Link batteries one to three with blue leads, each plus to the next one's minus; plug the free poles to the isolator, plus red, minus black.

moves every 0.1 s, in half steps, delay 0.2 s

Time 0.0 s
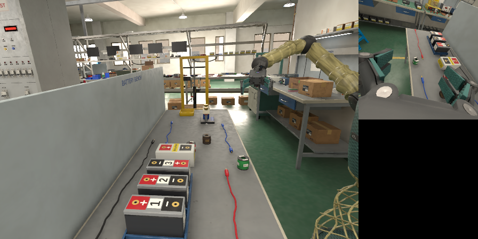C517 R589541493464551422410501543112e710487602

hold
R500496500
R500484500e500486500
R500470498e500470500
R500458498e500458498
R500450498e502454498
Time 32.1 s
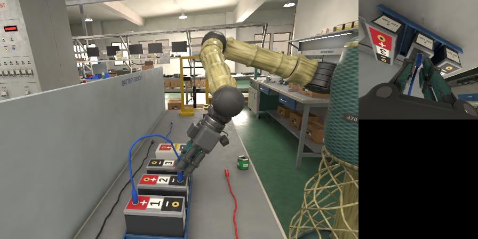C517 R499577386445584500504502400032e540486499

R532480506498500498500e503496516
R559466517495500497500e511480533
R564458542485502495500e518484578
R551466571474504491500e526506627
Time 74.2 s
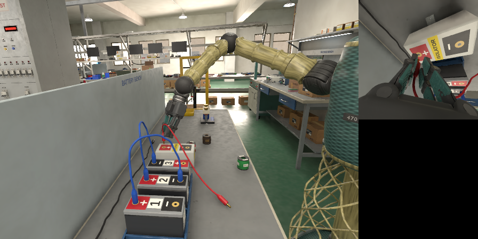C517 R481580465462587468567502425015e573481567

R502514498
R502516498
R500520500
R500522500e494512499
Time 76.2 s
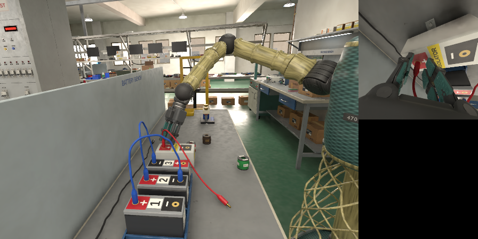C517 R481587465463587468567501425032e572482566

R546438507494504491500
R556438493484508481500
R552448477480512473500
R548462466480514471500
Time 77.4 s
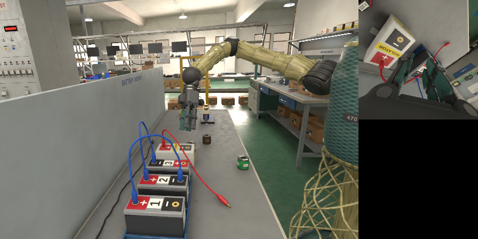C517 R507566450489584446533452419032e579484575

R533502450488524472500e484496483
R532506448490524471500
R530510447492522471500
R530512447494522471500
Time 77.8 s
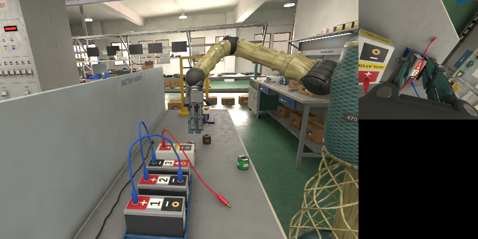C517 R514567439496579439507440420032e576482571

R528516445496522470500
R525518444498522470500
R523522442500520469500e463490450
R523526442501518467500e459500447
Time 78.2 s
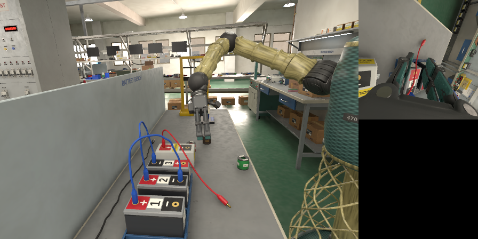C517 R520570428503577437480438424032e569478561

R521530443501516467500e458502443
R521534441503516467500e455510440
R520538437505514464500
R521544434505510464500
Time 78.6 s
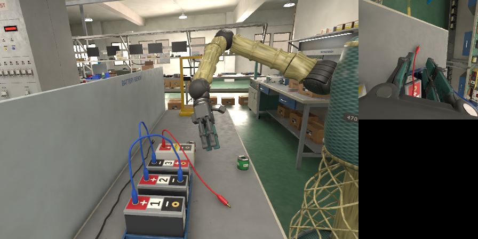C517 R525576415513576437456447427032e560478548

R519548433503508467500
R520554437503506473500
R518552449500504482500
R512544469
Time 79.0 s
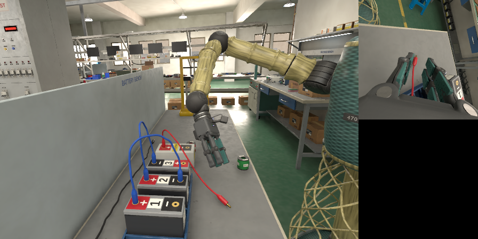C517 R529586401528573438439464429032e549485533

R505530487
R503514495
R502504498500500500500
hold
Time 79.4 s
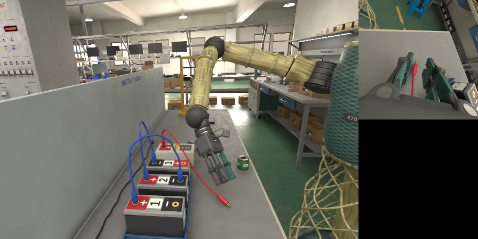C517 R531594395532571438436468430032e546489528

hold
R500500502
hold
hold
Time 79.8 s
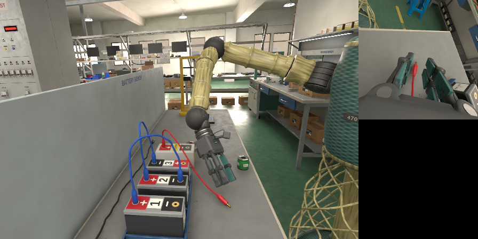C517 R531595395532571438436468430032e545489528

hold
R500500500
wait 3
R496514493509502496500e493496475
R491526486518506490500
R492532479520506488500
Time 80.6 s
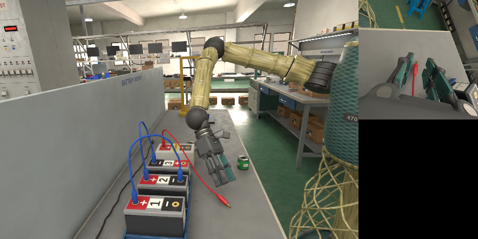C517 R531595395532572438436468430032e545489526

R492530481518506490500
R496530491
R497526495504502499500
R498516498
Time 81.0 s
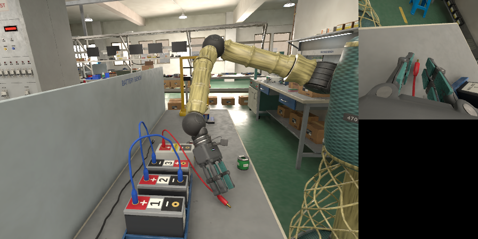C517 R529602391535577447431483429032e542488514

R498504498
hold
R502498500500500500468
hold
